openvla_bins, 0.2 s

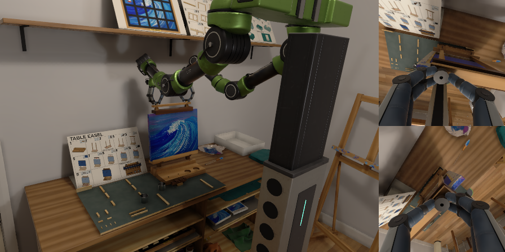R -18 -170 1623, 3 98 18, 99 -1 -13, 18, tips 0 -20 143, 12 15 145, -12 16 145. L -192 -142 1493, 2 98 18, 72 -14 68, 18, tips 0 19 143, 12 -17 145, -12 -16 146. Base. Camera 773, 6 -95 -29

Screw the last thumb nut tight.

128 128 128 128 130 128 6 128 128 128 128 128 128 128 128 128 128 128 128 129 130 128 8 128 128 128 128 128 128 128 128 128 128 128 128
